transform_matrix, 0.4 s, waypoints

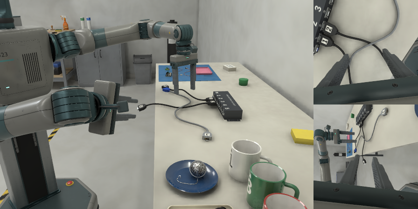R 708 108 186, -33 87 -38, 14 -35 -93, 34. L 530 577 89, 7 -1 -100, -19 -98 -1, 90. Camera 1267 -336 484, -66 65 -37, 71 71 -2
right matrix: 0.934 0.139 -0.328 0.708 0.356 -0.353 0.865 0.108 0.004 -0.925 -0.379 0.186; gripper: 0.034
left matrix: 0.980 -0.186 0.068 0.530 -0.186 -0.983 -0.007 0.577 0.068 -0.006 -0.998 0.089; gripper: 0.090

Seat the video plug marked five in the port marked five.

right matrix: 0.935 0.139 -0.327 0.708 0.356 -0.354 0.865 0.108 0.005 -0.925 -0.380 0.186
left matrix: 0.654 -0.753 0.069 0.477 -0.748 -0.658 -0.086 0.533 0.110 0.004 -0.994 0.085
